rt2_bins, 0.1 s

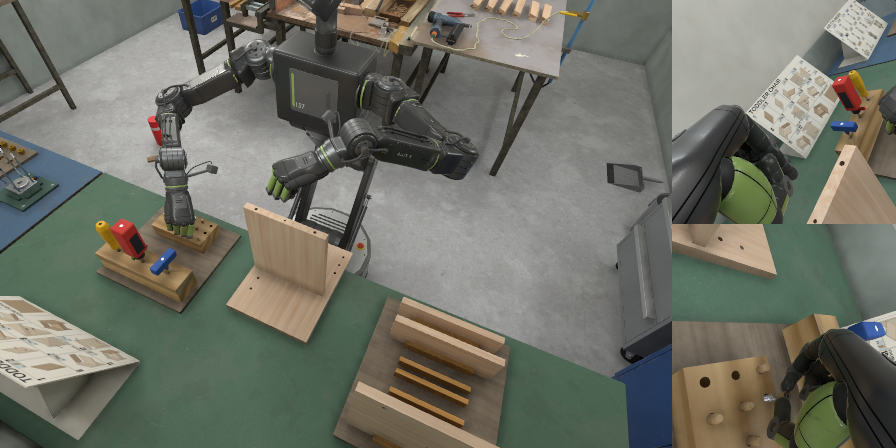R 566 -183 876, 13 -12 -98, 70 71 1, 0, tips 18 35 106, 19 56 107, 6 44 67, -10 42 60, -21 40 54. L 538 131 1163, 22 -32 -92, -67 63 -38, 0, tips 21 -44 80, 18 -47 124, 6 -43 74, -10 -40 66, -22 -39 60. Base. Camera 1030 462 1778, -60 -23 -77, -41 91 6

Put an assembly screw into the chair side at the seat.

0 128 128 136 128 128 128 255 128 128 128 128 128 128 128 128 128 128 128 128 128 128 128 128 128 128 128 128 128 255 128 128 128 128 128 128 128 128 128 128 128 128 128 128 128 128 128 128
